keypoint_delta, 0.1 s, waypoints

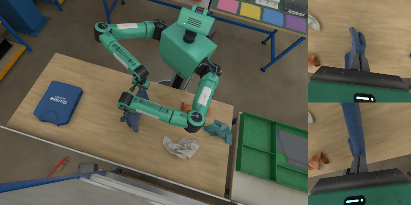R -16 992 498, 0 100 0, -92 0 38, 4. L -91 990 325, -1 100 0, -93 -1 37, 5. Base. Camera 2123, 7 93 37, 100 -8 0

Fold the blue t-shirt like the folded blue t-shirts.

R478462490498501505505501497 L496462488504500494497500501 B500500500
